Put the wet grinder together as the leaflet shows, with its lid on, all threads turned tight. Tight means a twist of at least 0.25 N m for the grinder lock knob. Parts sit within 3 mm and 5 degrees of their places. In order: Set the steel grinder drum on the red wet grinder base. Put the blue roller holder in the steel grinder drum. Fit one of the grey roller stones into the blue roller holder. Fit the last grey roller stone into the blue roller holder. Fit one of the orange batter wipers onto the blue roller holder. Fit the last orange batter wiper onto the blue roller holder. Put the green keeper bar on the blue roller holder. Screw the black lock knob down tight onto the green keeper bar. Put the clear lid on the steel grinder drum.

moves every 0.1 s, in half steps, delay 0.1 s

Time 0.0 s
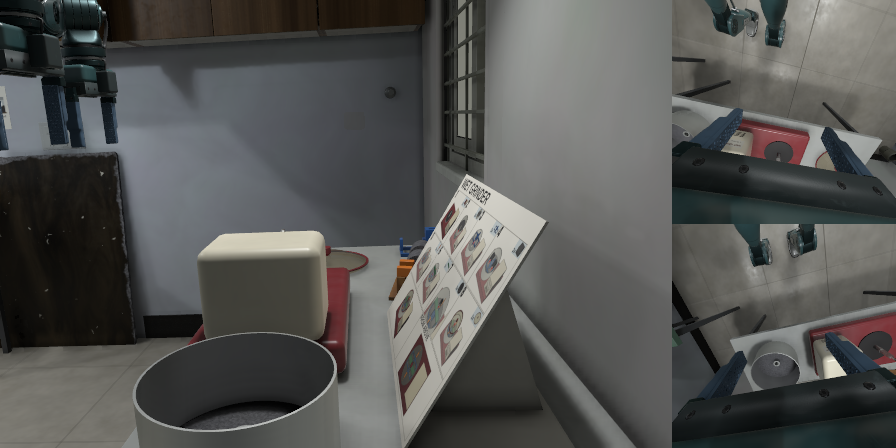C512 R405504409500600499504501600110e379463340 L390509485500600500505500600110e344443544

hold
R500504500 L500504500
R500516500e500516500 L500516500e500516500
R500534500e500534500 L500534500e500534500
R500548500e500546500 L500548500e500546500
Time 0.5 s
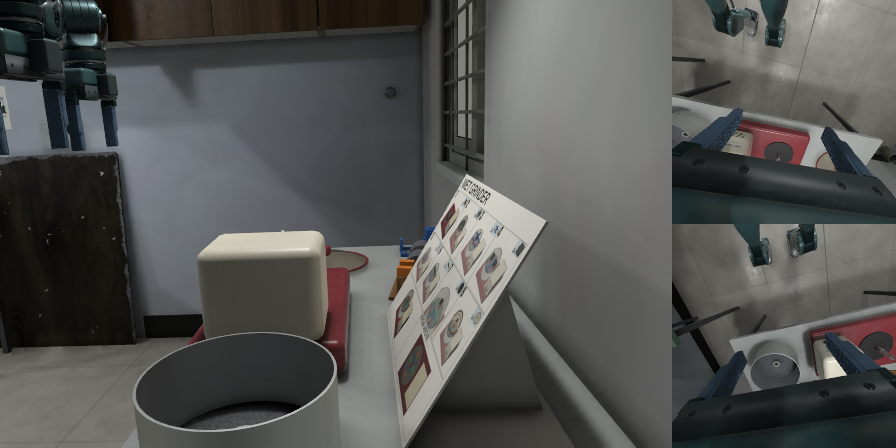C512 R405507409501600499504501600110e379464340 L390511485500600500505500600110e344444544

R500556500e501550499 L500556500e503548500
R500550500e501548499 L500550500e501544501
R500546500e500544500 L500544500e500542500
R500542500e500542500 L500542500e500542500
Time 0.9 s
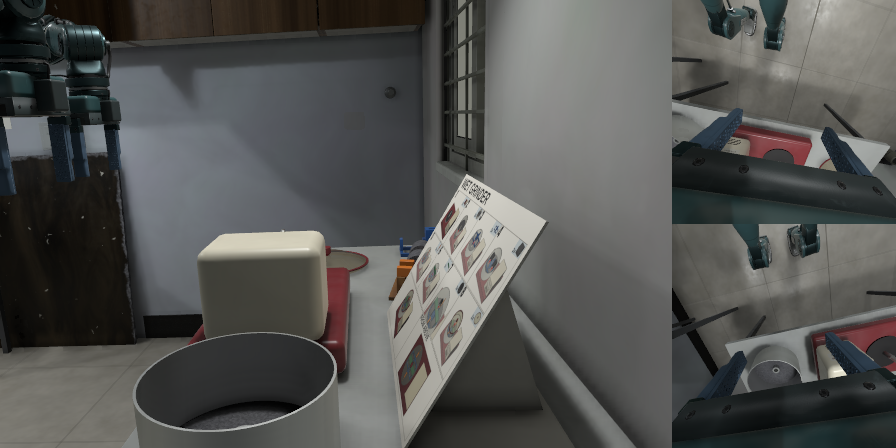C512 R405517409500600499504501600110e380474339 L390522485500600500505500600110e345454544

R500540500e500540500 L500540500e500542500
R500536500e500538500 L500536500e500540500
R500538500e500540500 L500538500e500540500
R500532500e499536501 L500532500e497538500
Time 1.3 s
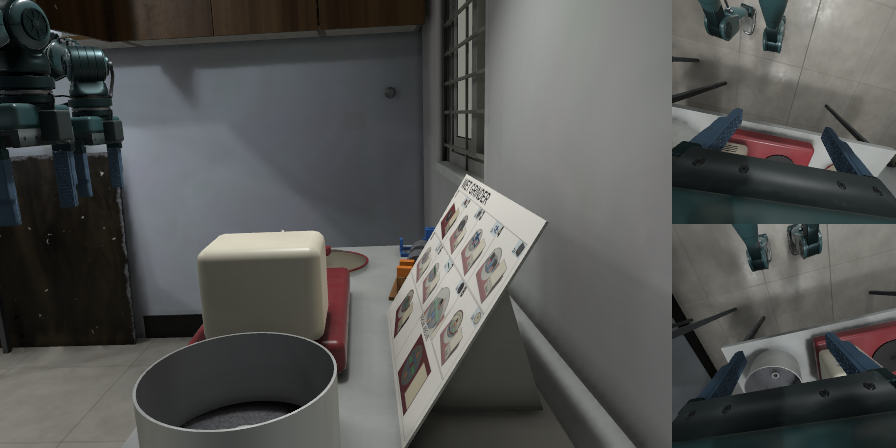C512 R405526409500600499504501600110e380483339 L390530485500600500505500600110e345463544

R500518500e499524501 L500518500e496528499
hold
hold
hold
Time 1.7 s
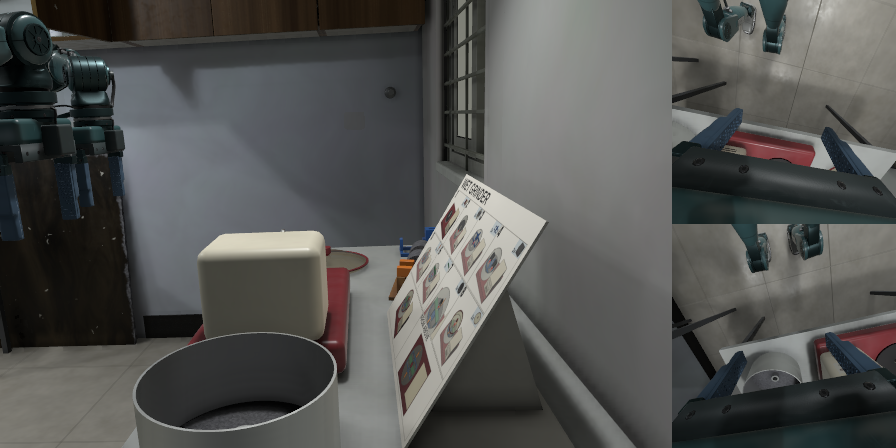C512 R405529409500600499504501600110e379488340 L390533485500600500505500600110e344468544

hold
hold
B501501499
B503504496
B506509493
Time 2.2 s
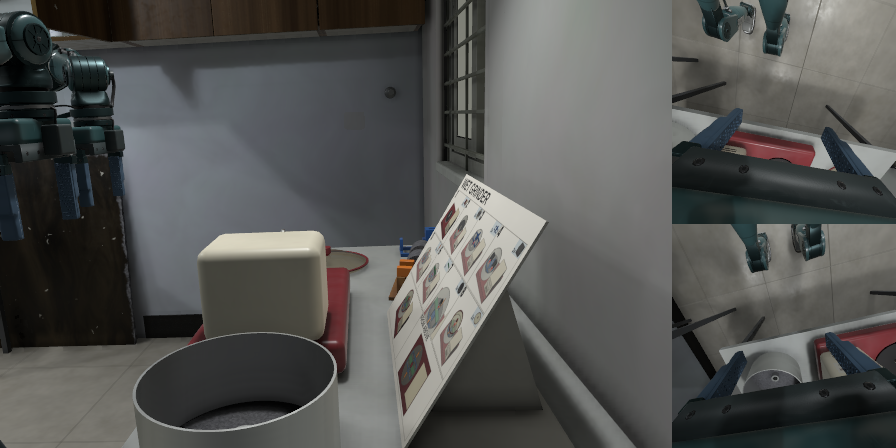C512 R405529409500600499505501600110e379488340 L391533485500600500505500600110e344468544

B509513489
B512518485
B515521482
B518525479
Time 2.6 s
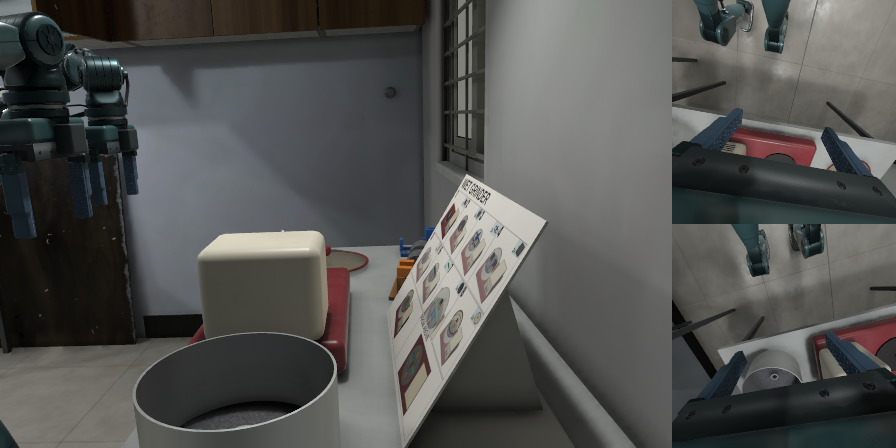C512 R409529411500600499508501600110e380488342 L397534488500600500508500600110e352468547

B521527477
B523530474
B524533472
B525535470
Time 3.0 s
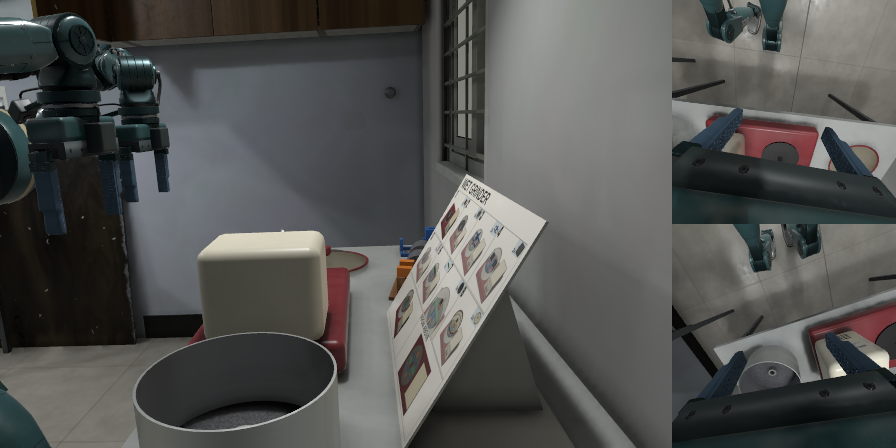C512 R417529415500600499515501599110e384488348 L411534492500600500515500599110e368468554

B527536469
B528537468
B529539467
B528539467
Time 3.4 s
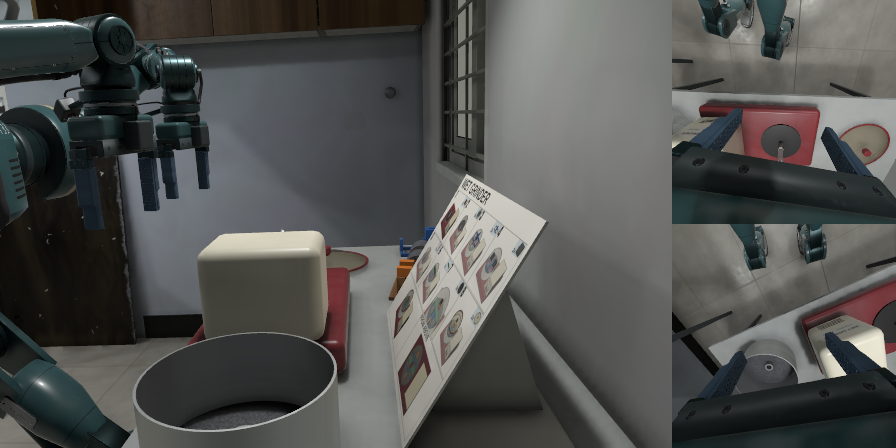C512 R428529419500600499524501597110e388488355 L429534497500600500524500597110e392468562

B528538467
B528537467
B527536468
B526535470
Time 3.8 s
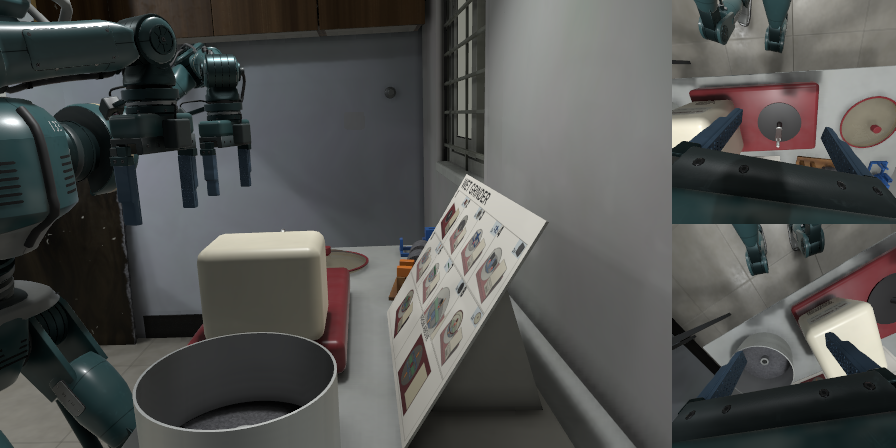C512 R439529423500600499533501594110e394488363 L447534500500600500534500594110e417468568

B525534472
B523531474
B521528475
B518525478
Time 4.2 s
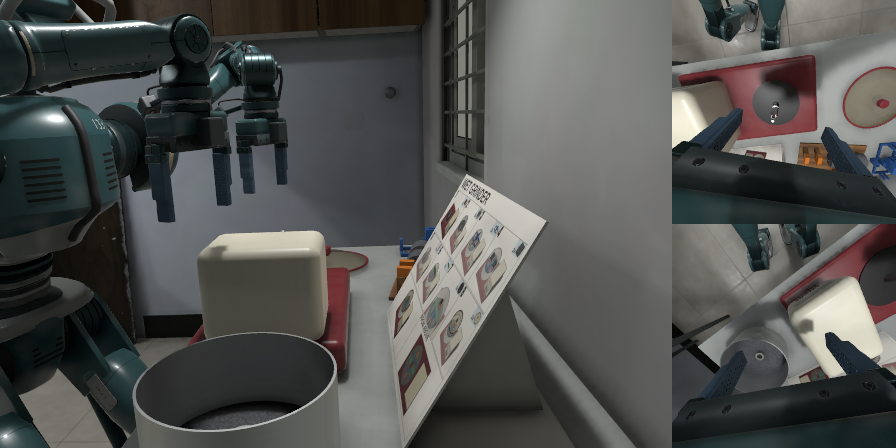C512 R449529425500600499541501591110e399488369 L464534501500600500541500591110e440468572

B515522481
B513518485
B510514488
B507510491
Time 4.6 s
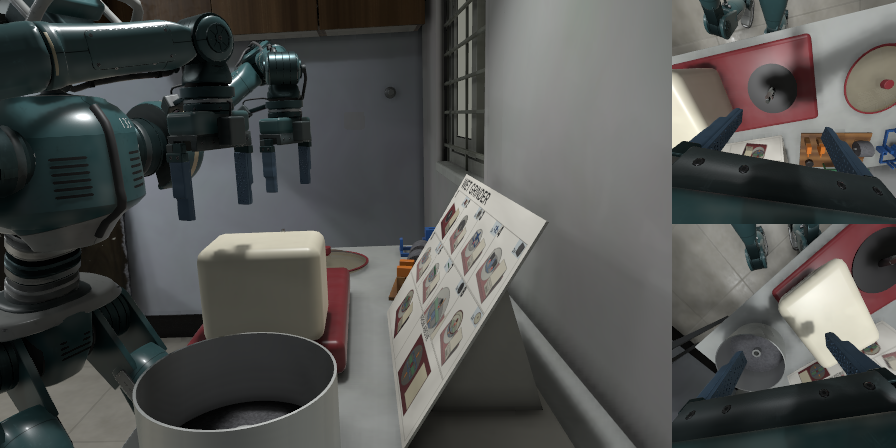C512 R456529425500600499546501589110e403488372 L474534501500600500546500589110e455468573

B504506495
hold
hold
hold
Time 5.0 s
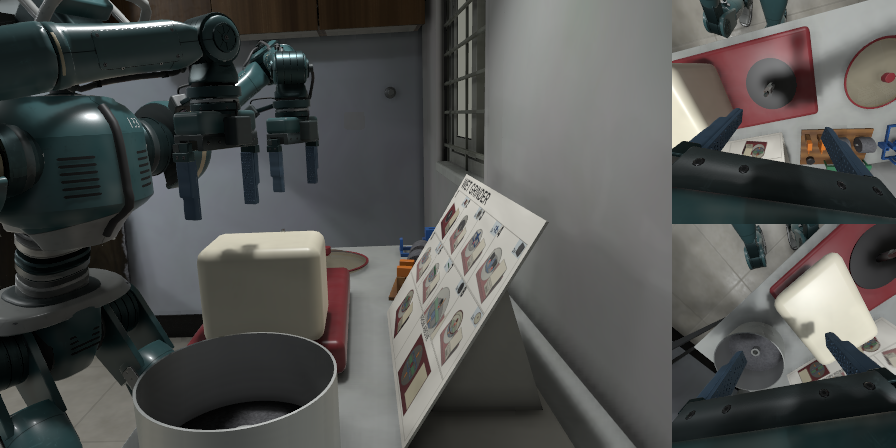C512 R457529426500600499547501588110e404488373 L477534500500600500547500588110e460468573

hold
L501500501
L505498507500498500500
L508494512499496499500
L511492515497494497500e487504518
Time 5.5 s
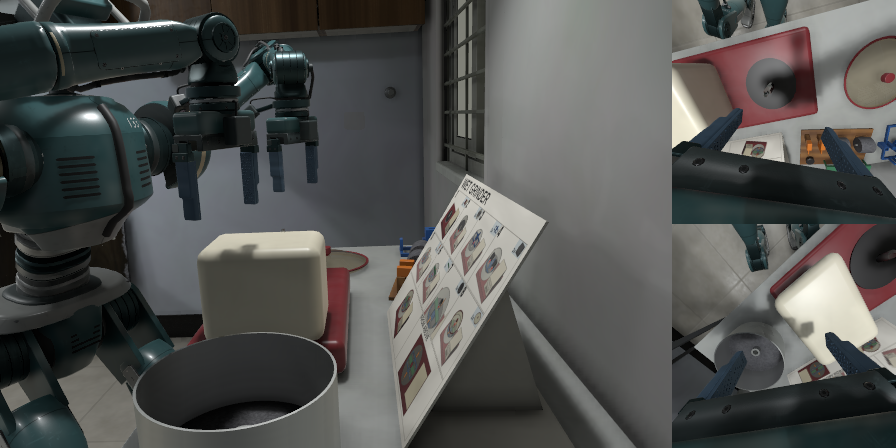C512 R457529425500600499547501588110e404488373 L477533501500600500547500588110e460468573

L512492519496492499500e484504521
L514492523496492499500e483508525
L517490529496490499500e481512531
L517490532493488499500e476516533
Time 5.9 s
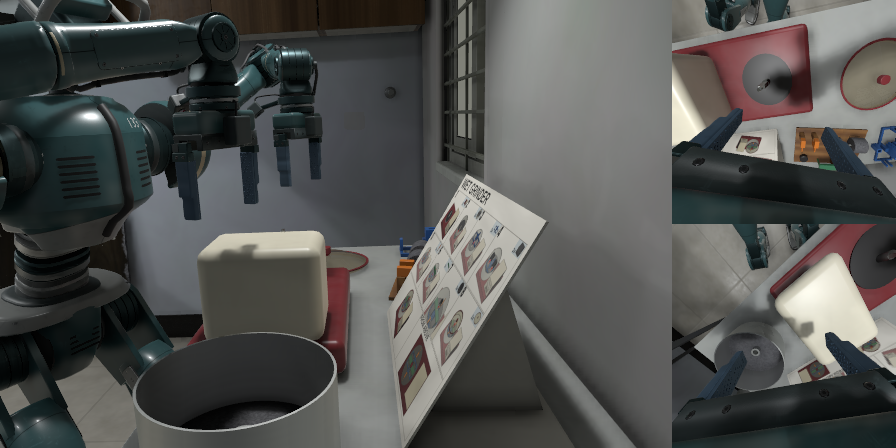C512 R457529425500600499547501588110e404488373 L480532505501600498542502591110e457470578

L518490534492488500500e475520537
L516490536490488499500e475526540
L515492537490488499500e475532540
L513496536489490501500e477538538
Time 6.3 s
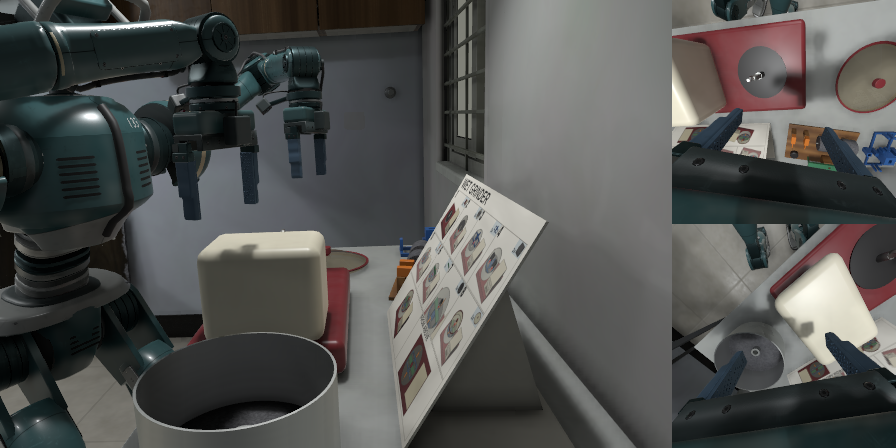C512 R457529425500600499547501588110e404488373 L483530512502600492534507594110e452474586

L513500533486490504500e478544537
L510502531486492504500e482548535
L507506525485494505500e486552531
L507508519485498505500e492560527
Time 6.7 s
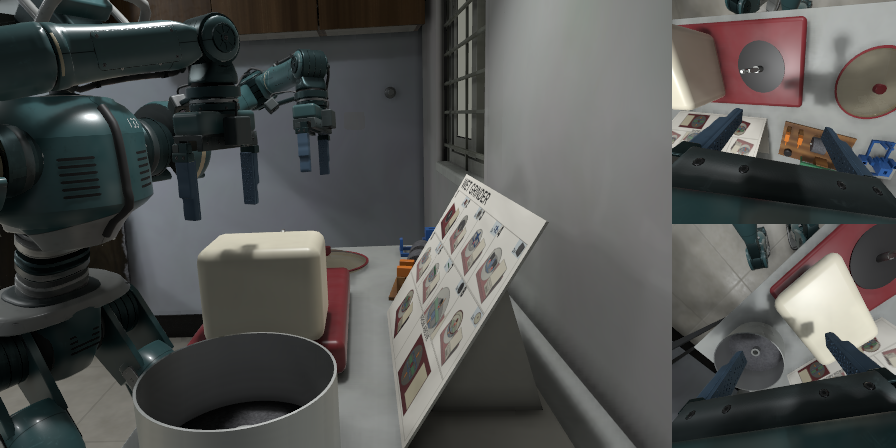C512 R457529425500600499547501588110e404488373 L486529519501598482527517595110e448484594

L505512512483500507500e497564521
L503514503483504507500e504562514
L501516493483508507500e509560508
L499516483483510507500e518562500
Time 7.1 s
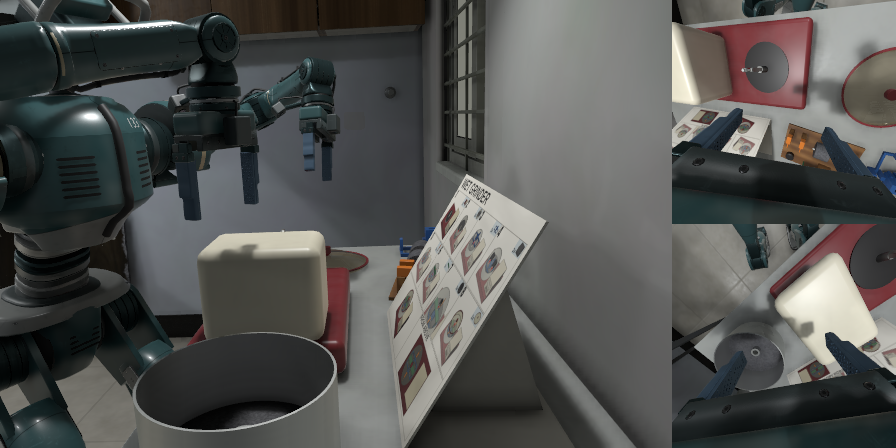C512 R457529426500600499547501588110e404488373 L487532522496595470526530592110e447497598

L499514475485514505500e528560490
L497512465485518505500e533562484
Re500502500 L495512458488522505500e540554476
L494508452490524502500e546542469
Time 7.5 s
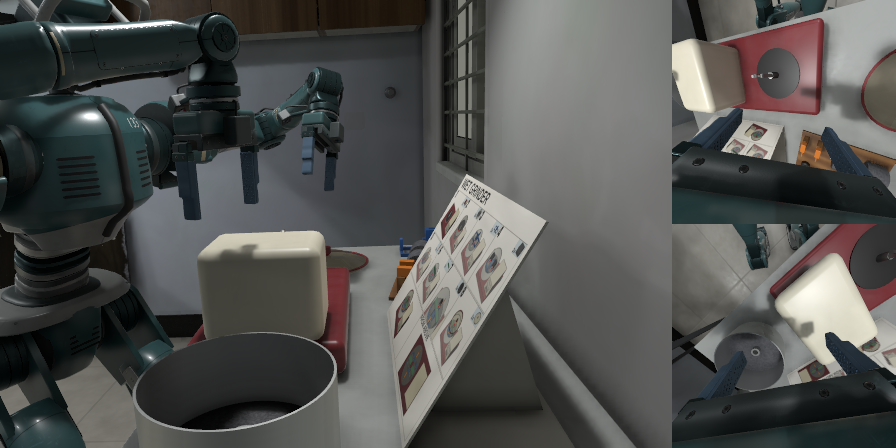C512 R457529426500600499547501588110e404488373 L486535517489591460533542585110e452510597

L491502444493528499500e554536457
L490498443496530499500e555526453
L488496444498530496500e551512454
L487494446501530493500e550502453
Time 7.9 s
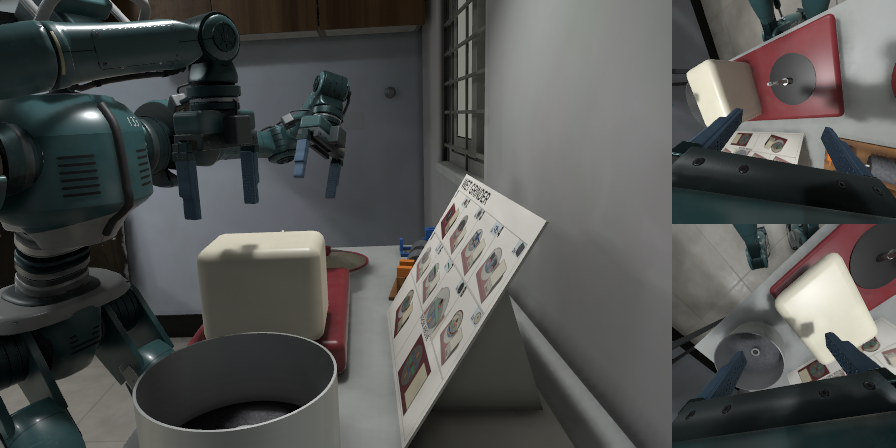C512 R457529425500600499547501588110e404487373 L485536506480588458548546574110e462518589

L486490447504530493500e551496446
L486488450505530491500e548484443
L487488454508528488500e542476447
L486488458510526485500e537466450
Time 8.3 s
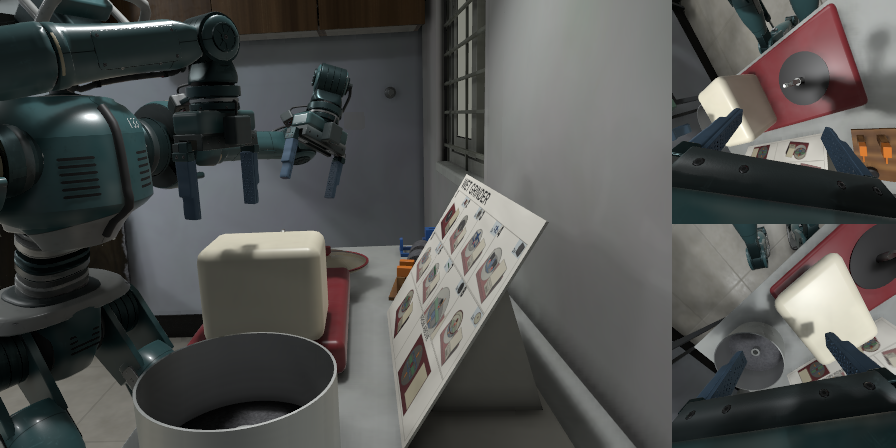C512 R457529425500600499547501588110e404488373 L482534495476590465566542563110e473517578

Re500500500 L488488462513526485500e533460451
L490486469513524485500e527458452
L491486474513520485500e521458455
L493486478513518485500e516456461
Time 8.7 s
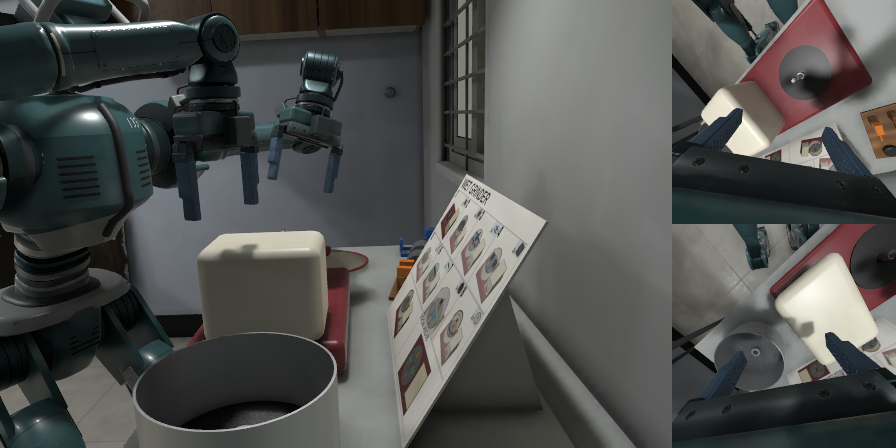C512 R457529425500600499547501588110e404488373 L479531487480595478581529552110e480509567

L495488482513516485500e511456467
L498488485513514485500e508456467
L499488489513512485500e505460470
L500490492512510487500e503466476
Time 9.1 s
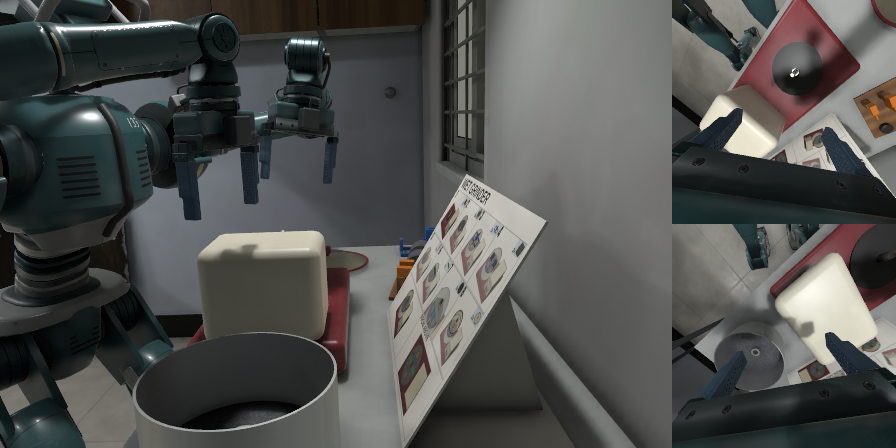C512 R457529425500600499547501588110e404488373 L478529482489599489589515544110e482499559

L500490494509508490500e499466480
L501492496508506491500e498470485
L503492497507504493500e498476487
L501496499505502494500
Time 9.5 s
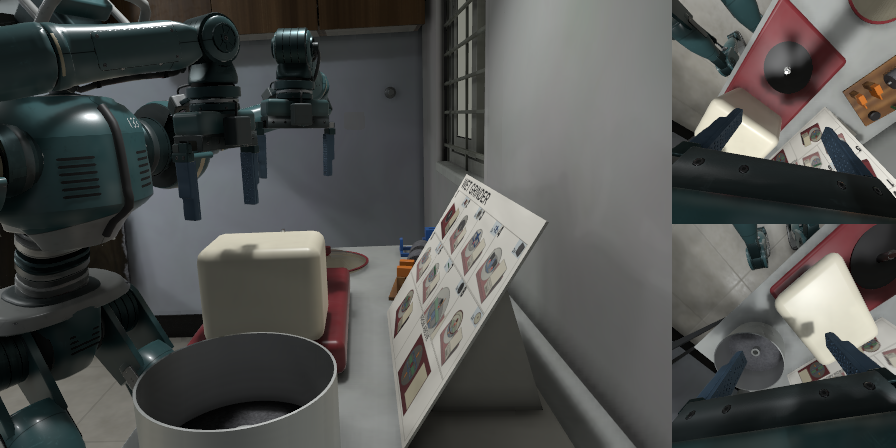C512 R457529425500600499547501588110e404488373 L478526481497600497592504539110e482492555

L500498500
L500498500501502499500
hold
hold
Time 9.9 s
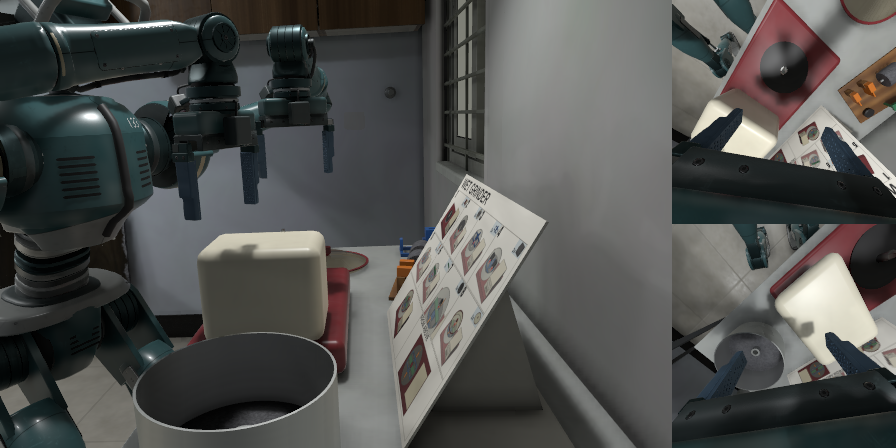C512 R457529426500600499547501588110e404488373 L478526481500600500593500537110e482491554

hold
R498504490499502499496 L501502493500506500497
R496512475497504497486 L500504484503516500489
R491522450497508495500 L502506467504532498500
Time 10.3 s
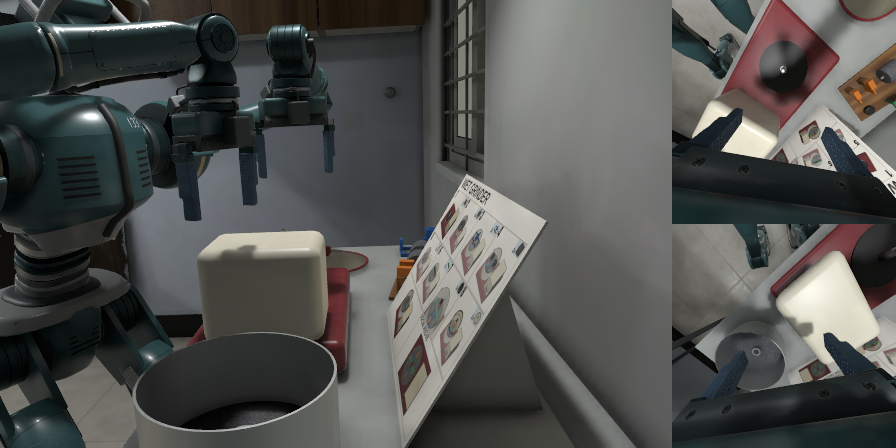C512 R457530424501600498548501588102e404488373 L479526480500600500594500534106e483491553

R487530427495512493485 L504510453504546498487
R484536413494514492500 L505512443504558498500e511494440
R483540407494516492482 L506514439505564497487e503478439
R483542405494516492500 L508512437505564497500e501480436
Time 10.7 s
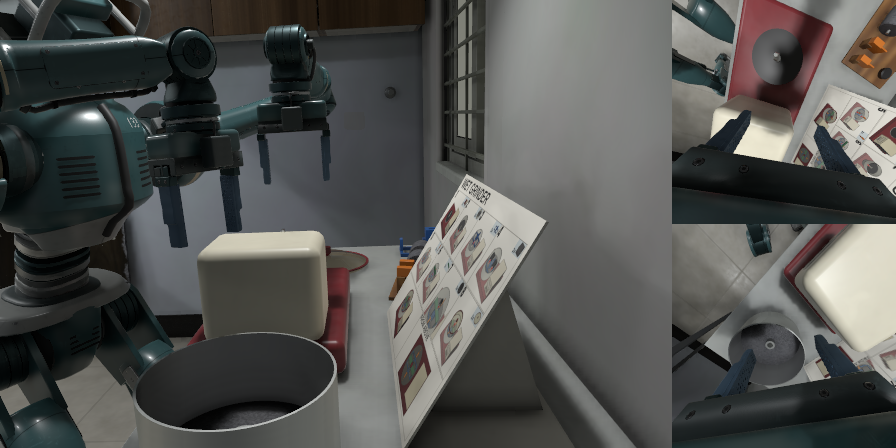C512 R454536409506600495555501583078e395492365 L479528470501600503600499499084e485490543

R483542402492516491483 L508512437505566497488e502494435
R483540402492516491500 L508514437505566497500e502504432
R483540402492516491483 L508514437505566497490e500506433
R483542402492516491500 L509512436505566497500e498508434
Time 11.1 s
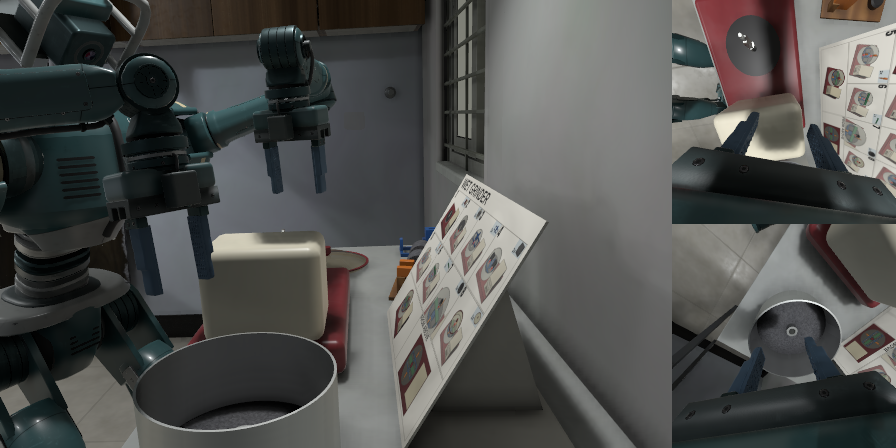C512 R451545388511599489565501576052e381498358 L481531457506600506588498453063e485488529

R483540405492516491487 L509512436504566496493e494502441
R485544414492514491500 L508514437504566496500
R487544427494512492500 L507512434502566494494
R492538458 L507514434502566494500
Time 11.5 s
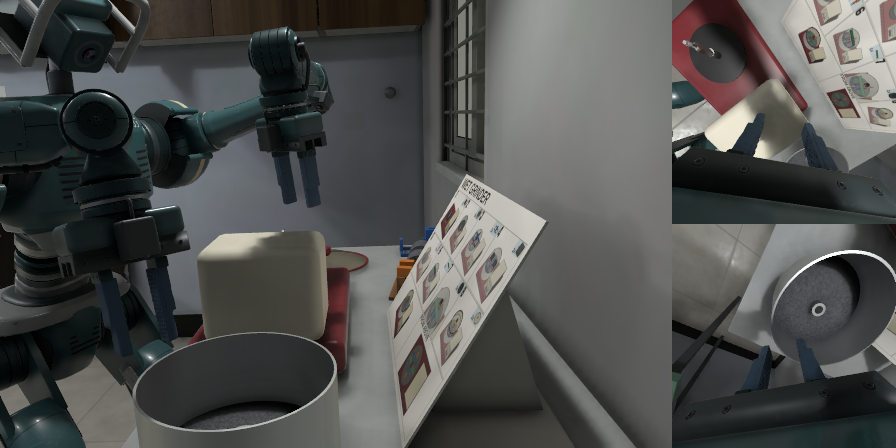C512 R447554369516597482573500569035e368503354 L482534443511599506557499418048e484489516

R496528483499502499500 L509514433501566493496
R500516497 L507512434501566493500
R500508500 L507512434501568493497
L507514432501566493500e483506458
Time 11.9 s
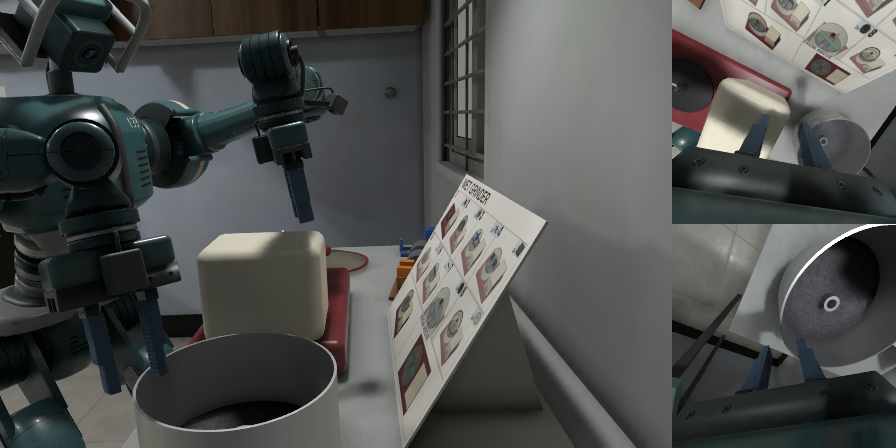C512 R447559365517597481574500567035e365506353 L484536429517599501513499401039e481492505

R501502501 L507514432498566493497e483506458
L506516433498566493500e484508464
L506522433498566493500
L507534432498566493500
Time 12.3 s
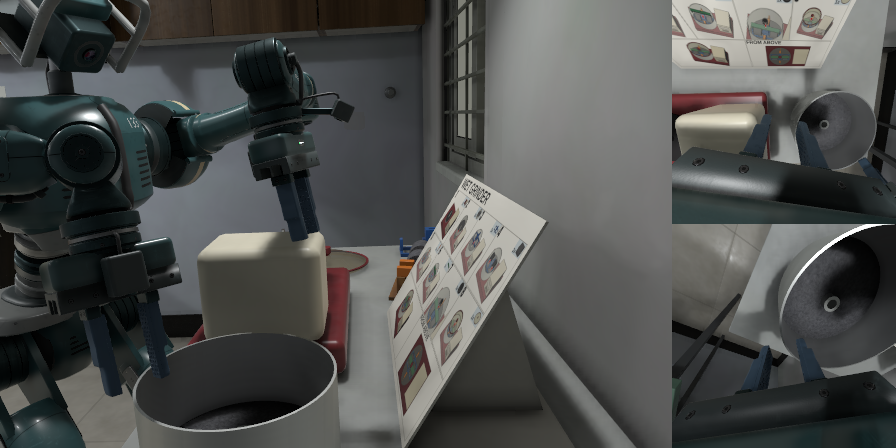C512 R447560365517597481574500567035e365506353 L485540415519598492465499406036e478493496

L505548435498564493500
L505566446497554495500
L503576460497538495497
L502564480497520497497
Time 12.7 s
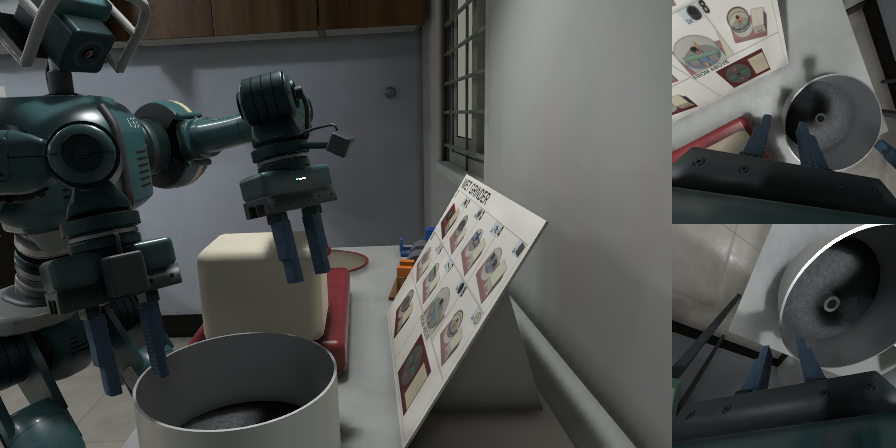C512 R447560365517597481574500567035e365506353 L486551402518597483430500429036e475501488

L501542493499508499497
L501520499
L500510500
hold
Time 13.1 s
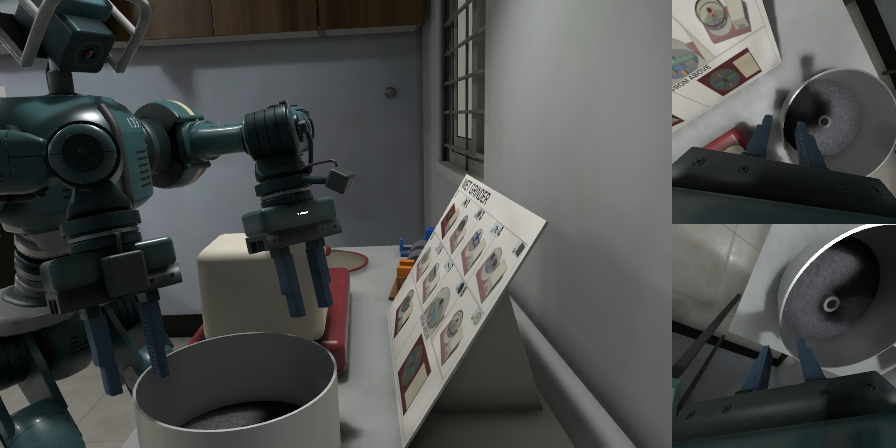C512 R447560365517597481574500567035e365506353 L486559401518597481426500433033e474506487

hold
hold
R502514494 L499510499
R504528490 L500524497
R505546491 L500542494e497516495
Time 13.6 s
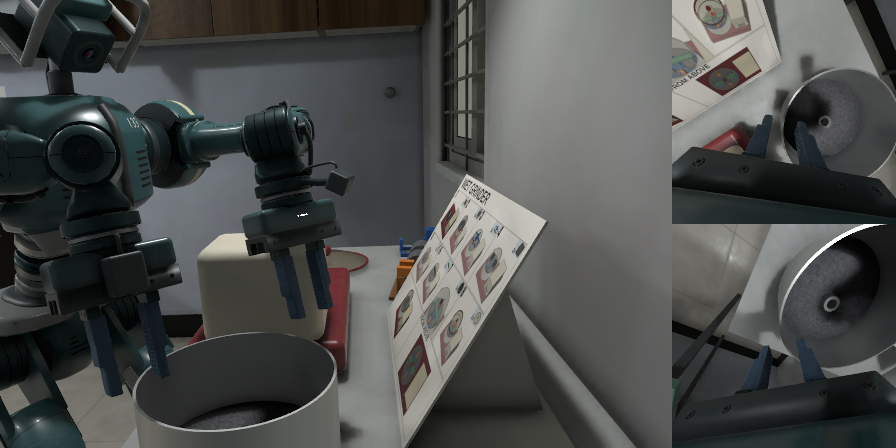C512 R447560365517597481574500567035e365506353 L486560401518597481426500433033e474507487

R505552494499502499500 L501552496e497520492
R501550496e503512500 L500556497e497526495
R500538497e501506501 L500550497e496524496
R500520500 L500538500
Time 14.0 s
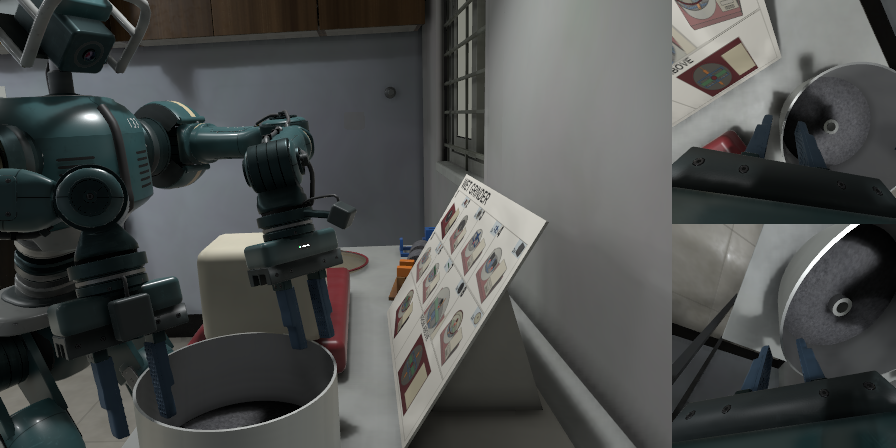C512 R448570363517596480575500566035e366510353 L486570400517597481426500433033e474511486

L500528500
L501516501
hold
hold
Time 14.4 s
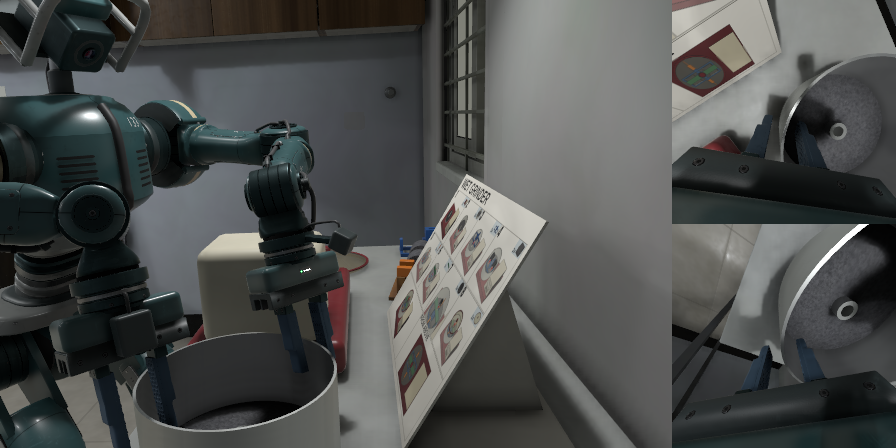C512 R448573363517596480575500566035e366510353 L486577400517597481426500433033e473515485

R500500500500500500465 L500500500500500500467
hold
hold
hold
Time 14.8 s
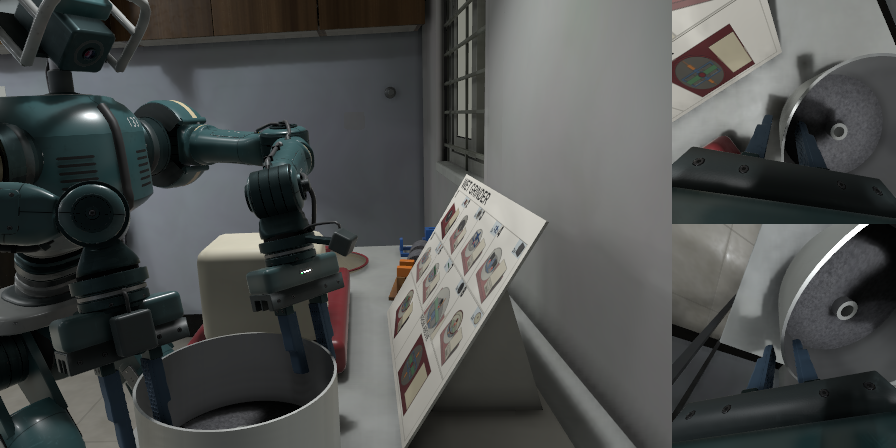C512 R448573363518596480575500566021e366510353 L486577400518597481426500433033e473515485

hold
hold
hold
hold
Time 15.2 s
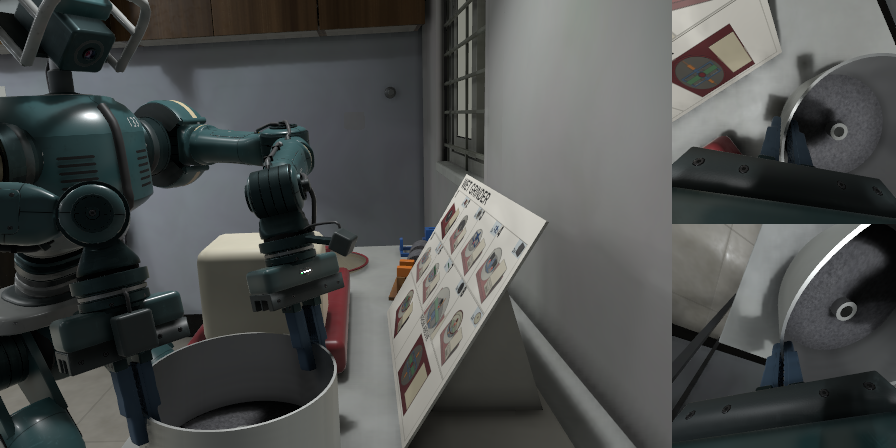C512 R448573363518596480574500567003e366510353 L486577400518597481426500433006e473515485

hold
hold
R500484497 L500484500
R500466497 L499466499
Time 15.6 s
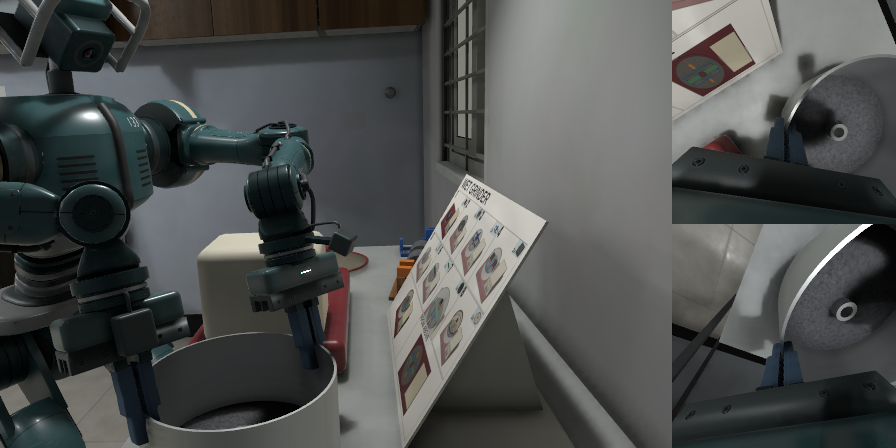C512 R448573363517596480574500567003e366510353 L486577400518597481426500432003e473515485

R501432499 L500432500
R501404499 L499404501
R503392503 L499386504
R502392504 L499386507497502500500
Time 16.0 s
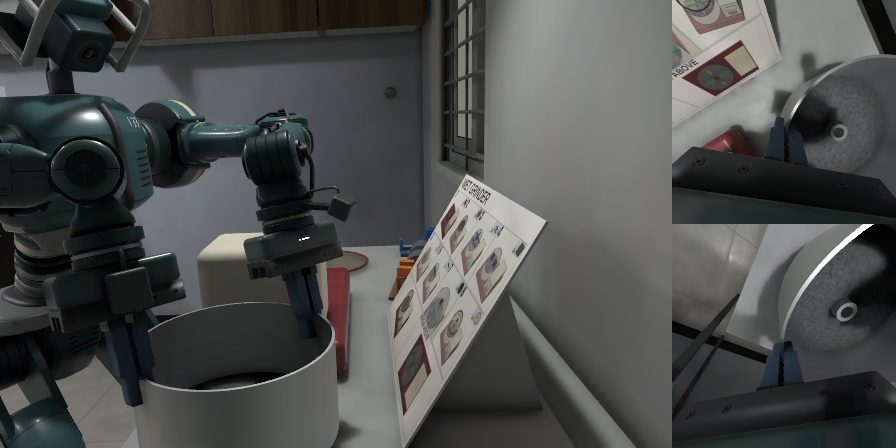C512 R448560363517597481574500567003e366507353 L486564400518597482426501432003e473510485

R500394508 L498390511e504446514
R502394513 L497394516e502444515
R502396515e516456509 L497394519e501448520
R502394518 L496394523e501450520
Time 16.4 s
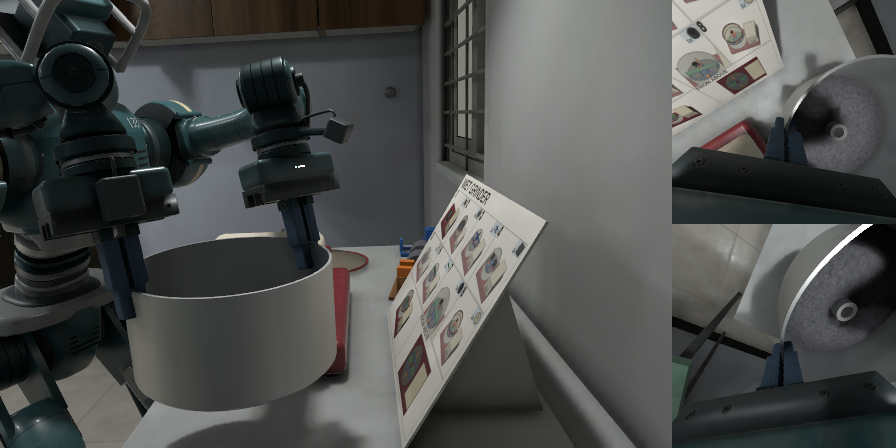C512 R448540366517597482574499568003e366500354 L487543402518597483427501432003e473499486

R501398523 L495396527e501450523
R502402531497502500500 L495400536e505454531
R504412547 L496412553e515460546
R504426565497502500500 L497426570496502502500e525468565
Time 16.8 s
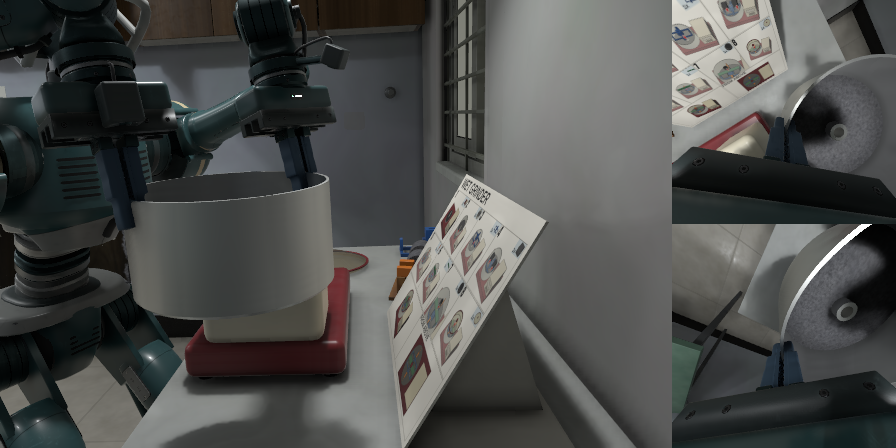C512 R448520372517597482573499568003e370492356 L487523408518597483427501431003e473489490

R505448582 L497446585e533478583
R502468591499502499500 L496466595497502503500e535490590
R504482595499502499500e537462528 L495482599e533500596
R506490596e537454533 L495490602499502504500e530506599
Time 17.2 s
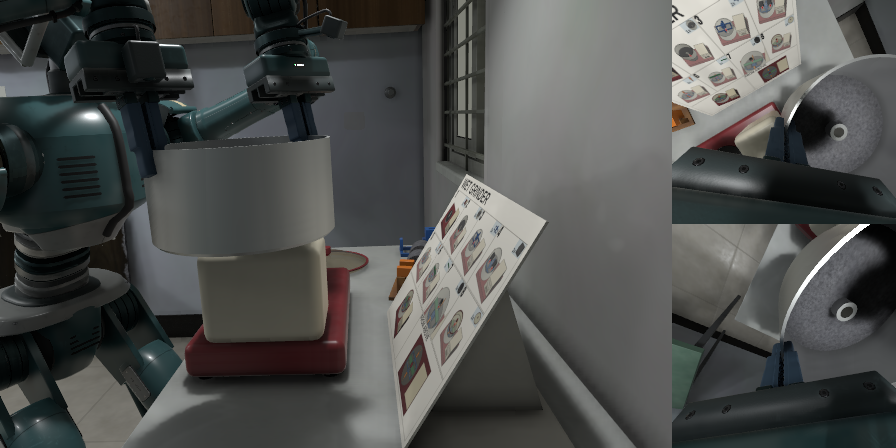C512 R449512389518597482572499569003e377484360 L487515426519597482428501430003e479484505

R506494596497502500500e540458536 L495492602e523510598
R504494597e546464538 L495492602500502503500e517510598
R504494595497502497500e549470541 L496494601e511512596
R504492595e552468547 L496492601497502503500e504514597
